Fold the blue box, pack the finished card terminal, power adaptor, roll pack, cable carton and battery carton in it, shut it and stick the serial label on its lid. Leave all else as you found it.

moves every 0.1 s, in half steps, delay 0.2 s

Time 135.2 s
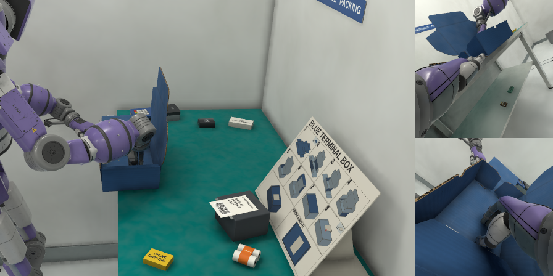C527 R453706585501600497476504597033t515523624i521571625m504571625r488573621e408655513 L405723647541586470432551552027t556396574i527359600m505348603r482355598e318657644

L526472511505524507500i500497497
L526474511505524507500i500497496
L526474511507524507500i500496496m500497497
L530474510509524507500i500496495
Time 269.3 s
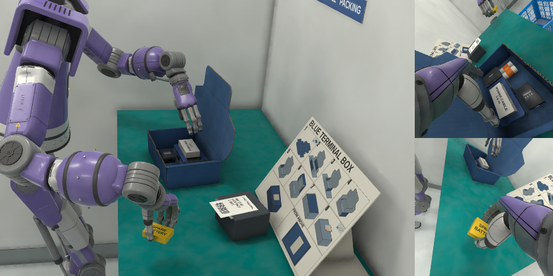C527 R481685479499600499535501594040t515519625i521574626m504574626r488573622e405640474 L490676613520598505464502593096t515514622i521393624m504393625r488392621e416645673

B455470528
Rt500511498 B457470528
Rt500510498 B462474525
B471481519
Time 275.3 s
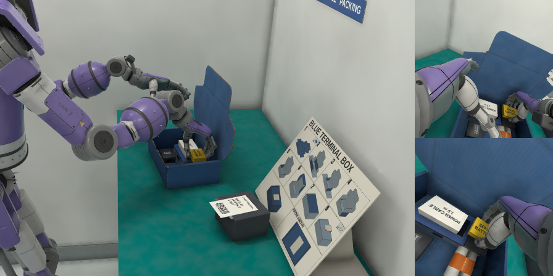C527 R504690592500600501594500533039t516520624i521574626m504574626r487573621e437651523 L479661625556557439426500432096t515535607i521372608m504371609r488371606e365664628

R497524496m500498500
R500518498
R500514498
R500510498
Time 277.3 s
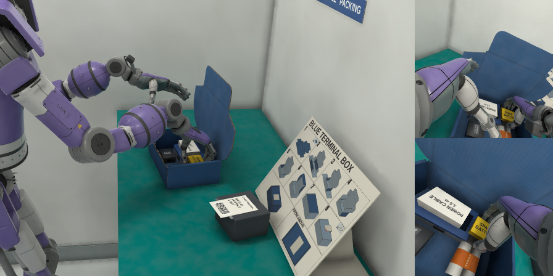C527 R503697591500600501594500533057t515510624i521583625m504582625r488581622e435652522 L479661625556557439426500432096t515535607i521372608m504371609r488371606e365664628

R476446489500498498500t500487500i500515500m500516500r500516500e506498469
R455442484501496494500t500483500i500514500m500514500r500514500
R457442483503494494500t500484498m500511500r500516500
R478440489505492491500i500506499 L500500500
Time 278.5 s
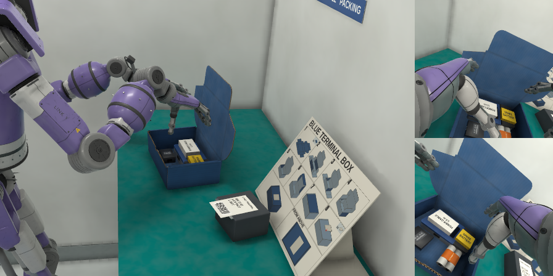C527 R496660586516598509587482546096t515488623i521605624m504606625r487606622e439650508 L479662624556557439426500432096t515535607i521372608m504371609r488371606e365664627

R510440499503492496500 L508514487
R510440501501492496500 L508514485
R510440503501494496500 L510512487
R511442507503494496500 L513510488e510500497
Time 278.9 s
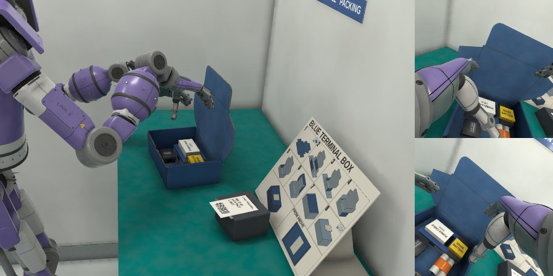C527 R498645586519597512583477552096t515488623i521605624m504606625r487606622e444645509 L481666620556557439426500432096t515535607i521372608m504371609r488371606e366665624

R515442510503492496500 L515510490e509498505
R520442512502490498500 L513510492e507496509
R526442515502490498500 L513506492
R536446515500488500500 L513504492
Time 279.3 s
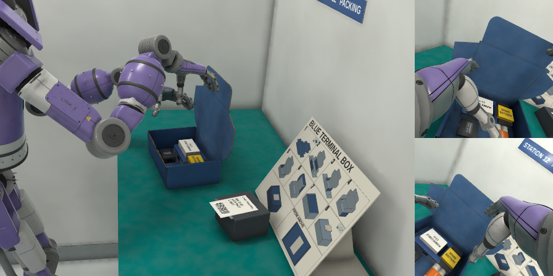C527 R501634588521597515579474555096t515488623i521605624m504606625r487606622e450639512 L484667618556557439426500432096t515535607i521372608m504371609r488371606e368665624

R549460518500490500500 L513502494
R559482520502494500500 L513500494
R555506523500496500500 L515502494e513498504
R543522519 L516500496
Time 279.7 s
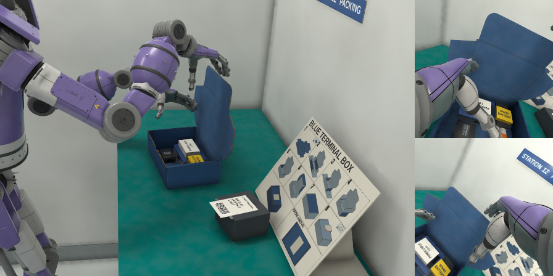C527 R511626592520597517575474561096t515488623i521605624m504606625r487607622e455630517 L487668616556557439426500432096t515535607i521372608m504371609r488371606e370664623

R528540512 L516500498e514492512
R511556505502500498500 L518500498e514490516
R502550500 L514500500
R500526498
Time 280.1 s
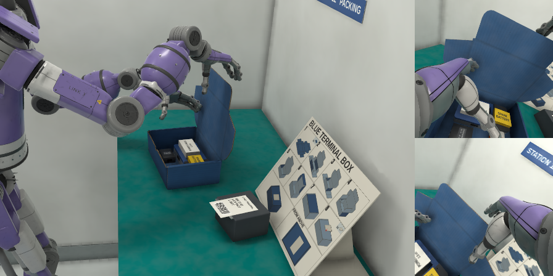C527 R518633595520597517574474562096t515488623i521605624m504606625r487607622e455631519 L491668616556557439426500432096t515535607i521372608m504371609r488371606e374663626

hold
hold
hold
hold
hold
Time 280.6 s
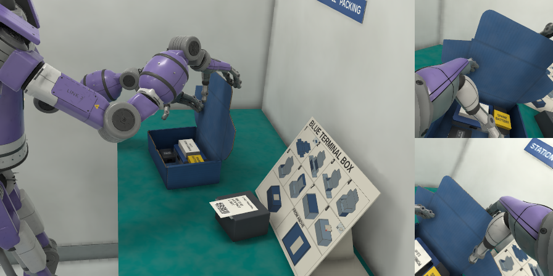C527 R518637595520596517574474562096t515488623i521605624m504606625r487607622e453633518 L492668616556557439426500432096t515535607i521372608m504371609r488371606e374663626

L500502500
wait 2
R499500504 L501500496
R492500519 L505494479
R484500534 L513490462e515500490
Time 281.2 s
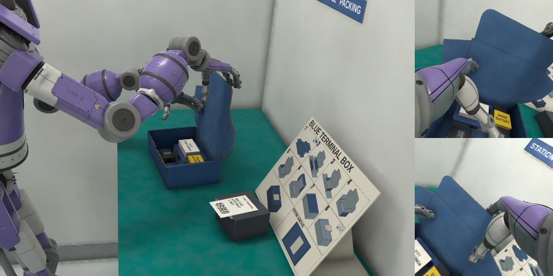C527 R518637595520596517574474562096t515488623i521605624m504606625r487607622e453633518 L492668616556557439426500432096t515535607i521372608m504371609r488371606e374663626

R477498543e505488520 L520486453e524494497
R473498544e510482513 L523488457e526492499
R480500529 L514492472
R481506513
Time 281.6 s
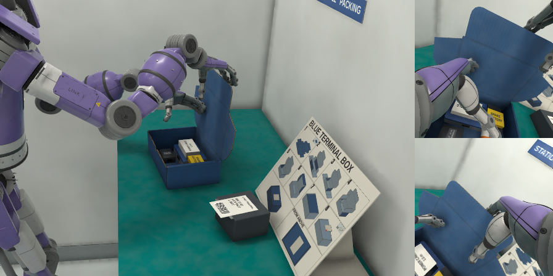C527 R514636603520596517574474562096t515488623i521605624m504606625r487607622e454631522 L495666607556557439426500432096t515535607i521372608m504371609r488371606e379662624

R475502497 L502500500500500500500
R468500490
R464500485 L502500500
R464500485 Li502497499
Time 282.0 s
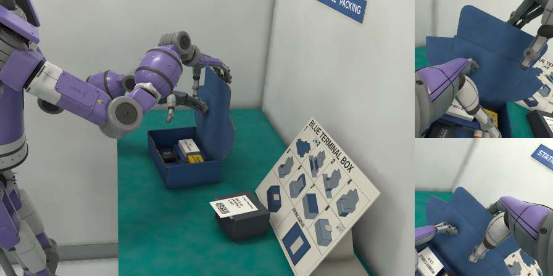C527 R508637604520596517574474561096t515488623i521607624m504606625r487607622e453633521 L496665605556557440427500432096t515535607i520374609m504371609r488371606e379662623

R466504486 Li502496498
R466510488i501497501 Li502495497
R468514490 Li502494496
R473516493i501495502 Li502493495
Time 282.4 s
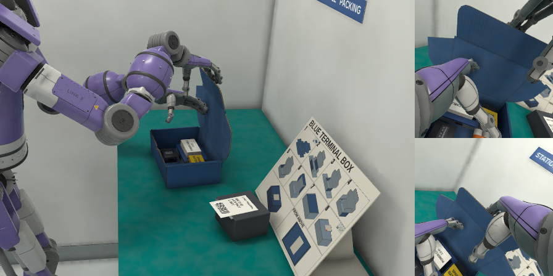C527 R501637602520596517574473561096t515488623i521608623m504606625r487607622e451637518 L496665605556557440427500432096t515535607i520375611m504371609r488371606e379662623

R483512496 Li502492495
R494508499i501494502 Li502491494
hold
Ri501494502 Li503490494
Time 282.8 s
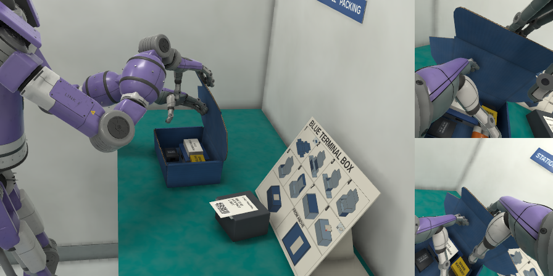C527 R496639600520596517574473561096t515488623i521608623m504606625r487607622e449639516 L496666605556557440427500432096t515535607i520375610m504371609r488371606e379662623

R500504500i501494502 Li503490493
R492504499 Li503490493
R486504498 Li503490493
R483506496i501493503 Li503489492
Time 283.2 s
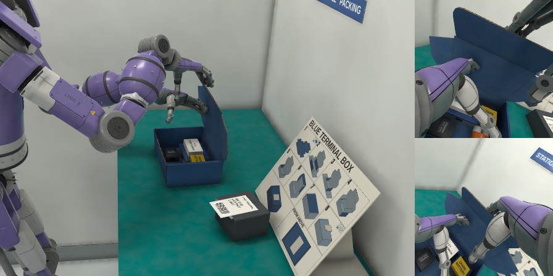C527 R496639600520596517575473561096t515488623i521608623m504606625r487607622e449639516 L496666605556557440427500432096t515535607i521374610m504371609r488371606e379662623

R481508496i501492503 Li503488492
R485512496
R488514498i500492502 Li503490493
R488516498
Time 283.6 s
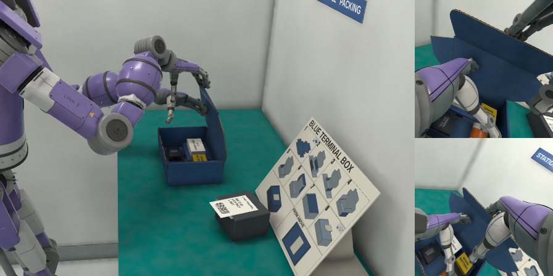C527 R493641600520596517574473561096t515488623i522606624m504606625r487607622e448641515 L496666605556557440427499432096t515535607i521370608m504371609r488371606e379662623

R489516495
R494512497
Ri500490503 Li504493494
Ri500489503
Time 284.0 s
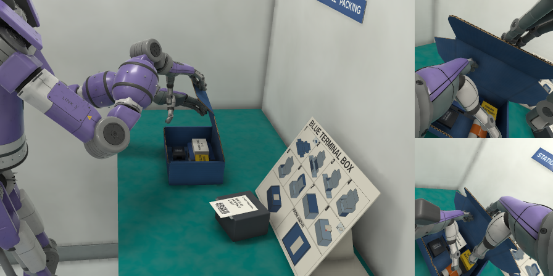C527 R490642599521596518574473561096t515488623i521609623m504606625r487607622e446643514 L496666605556557440427499432096t515535607i520371608m504371609r488371606e379662623

Ri500488504
R502506500t500497498i500491503m500504498r500504498 L501496508502502500500
R509500505502506498500t500491495i500499501m500509495r500509495 L487496524502512500500
R516494512505514491500t500487493i500509496m500513492r500513492e499500510 L473496544500522498500i504493495
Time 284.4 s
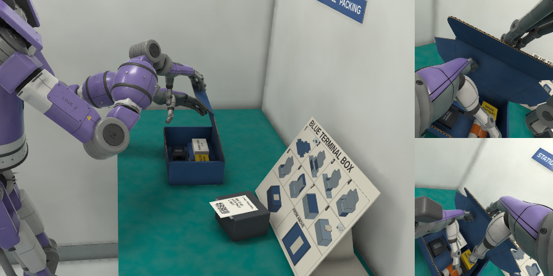C527 R490643599521596518574473561096t515488623i521608623m504606625r487607622e446643514 L496666605556557440427499432096t515535607i520371608m504371609r488371606e379662623

R516494516507516489500t501483490i499514492m500516489r501514490 L467496555500526498500
R516494516509514489500t500485489i500519486m500515489r500514489 L465496559500526500500i501499500
R518498512508512485500t498491493i500516486r500510492 L474496560500522500500i498504503
R519504510510510483500t499496496i500512487r500506495 L482496561500516500500i497507505
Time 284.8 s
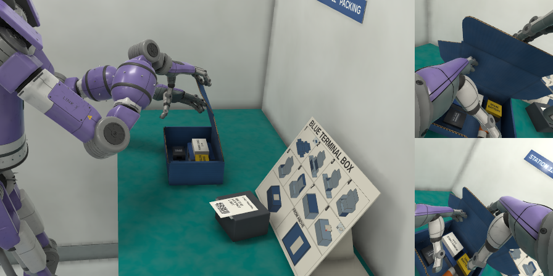C527 R494641602530593520578464551096t516470613i521620616m504624614r488623611e446643516 L489665615544557431416500446096t515535607i525364603m504371609r488371606e373656641

R519506510510508483500t500499498i500504495 L486496564500510500500
R519506510510508483500t501499498i500499500 L487496570500506500500
R520506512510508481500i500497503 L483498571500506500500
R520506514508506481500 L480500565500506500500
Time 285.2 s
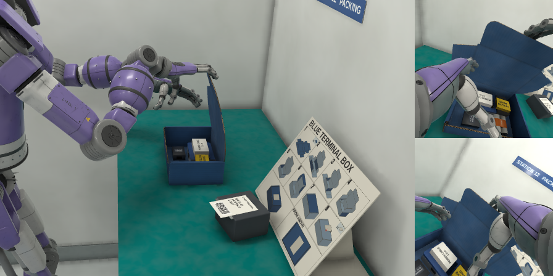C527 R498641604541588524576452544096t515466608i521631605m504629610r488629606e442646517 L485665627539557428412500453096t515535607i522371607m504371609r488371606e370649652

R518508514508506483500 L486500562500504500500
R518508512510508483500 L493498557500504500500
R520506512512508480500 L503496556500504500500
R520506514510508481500 L511496555500504500500
